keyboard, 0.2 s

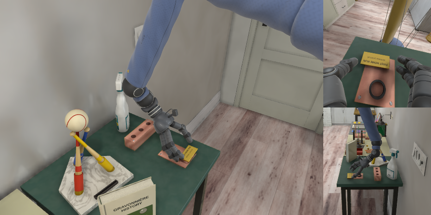R 101 713 758, 63 68 -38, -44 -9 -90, 106, tips 0 -64 177, 15 64 178, -15 64 178. Base. Camera 758, 1 56 83, 100 -1 0

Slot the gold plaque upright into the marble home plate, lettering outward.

> d5 f9 s5 x14 index 0 -8 0 middle 0 -8 0
